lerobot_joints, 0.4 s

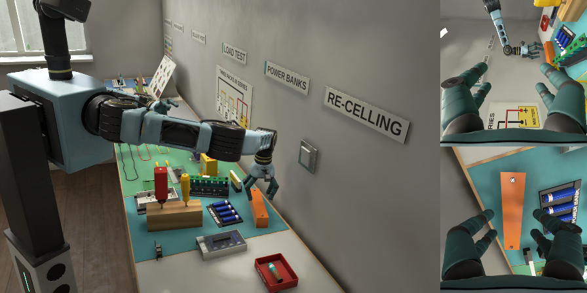R joints 77 60 -96 77 -92 72 60, 511 -403 95, -1 1 -100, -72 69 1, 58, tips 19 -37 131, 19 37 131, -19 37 131, -19 -37 131. L joints 72 42 -94 73 0 66 69, 510 48 277, -13 -99 0, 0 0 -100, 78, tips 19 47 131, 19 -47 131, -19 -47 131, -19 47 131. Torso joints 815. Base. Camera -383 -948 762, 70 58 -42, 65 -76 3
{"right_j1.pos": 77.4, "right_j2.pos": 60.4, "right_j3.pos": -96.2, "right_j4.pos": 76.6, "right_j5.pos": -91.8, "right_j6.pos": 72.0, "right_j7.pos": 60.3, "right_grip.pos": 52, "right_thumb_x.pos": 18.7, "right_thumb_y.pos": -37.0, "right_thumb_z.pos": 131.0, "right_index_x.pos": 18.6, "right_index_y.pos": 37.0, "right_index_z.pos": 131.1, "right_middle_x.pos": -18.6, "right_middle_y.pos": 36.8, "right_middle_z.pos": 131.2, "right_ring_x.pos": -18.6, "right_ring_y.pos": -36.6, "right_ring_z.pos": 130.8, "left_j1.pos": 71.8, "left_j2.pos": 42.3, "left_j3.pos": -93.5, "left_j4.pos": 73.3, "left_j5.pos": -0.1, "left_j6.pos": 66.1, "left_j7.pos": 69.3, "left_grip.pos": 70, "left_thumb_x.pos": 18.8, "left_thumb_y.pos": 47.2, "left_thumb_z.pos": 131.2, "left_index_x.pos": 18.6, "left_index_y.pos": -47.4, "left_index_z.pos": 131.3, "left_middle_x.pos": -18.6, "left_middle_y.pos": -46.7, "left_middle_z.pos": 131.1, "left_ring_x.pos": -18.6, "left_ring_y.pos": 46.5, "left_ring_z.pos": 131.3, "t1.pos": 814.8, "forward.pos": 0.0, "left.pos": 0.0, "turn_left.pos": 0.0}

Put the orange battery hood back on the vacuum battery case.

{"right_j1.pos": 76.9, "right_j2.pos": 60.4, "right_j3.pos": -96.6, "right_j4.pos": 76.7, "right_j5.pos": -92.5, "right_j6.pos": 70.9, "right_j7.pos": 61.4, "right_grip.pos": 52, "right_thumb_x.pos": 18.7, "right_thumb_y.pos": -37.2, "right_thumb_z.pos": 131.0, "right_index_x.pos": 18.6, "right_index_y.pos": 37.3, "right_index_z.pos": 131.1, "right_middle_x.pos": -18.6, "right_middle_y.pos": 37.2, "right_middle_z.pos": 131.2, "right_ring_x.pos": -18.6, "right_ring_y.pos": -36.9, "right_ring_z.pos": 130.8, "left_j1.pos": 71.8, "left_j2.pos": 42.3, "left_j3.pos": -93.5, "left_j4.pos": 73.3, "left_j5.pos": -0.1, "left_j6.pos": 66.2, "left_j7.pos": 69.3, "left_grip.pos": 70, "left_thumb_x.pos": 18.8, "left_thumb_y.pos": 47.5, "left_thumb_z.pos": 131.3, "left_index_x.pos": 18.6, "left_index_y.pos": -47.8, "left_index_z.pos": 131.2, "left_middle_x.pos": -18.6, "left_middle_y.pos": -46.1, "left_middle_z.pos": 130.9, "left_ring_x.pos": -18.6, "left_ring_y.pos": 46.3, "left_ring_z.pos": 131.2, "t1.pos": 814.8, "forward.pos": 0.0, "left.pos": 0.1, "turn_left.pos": 0.0}
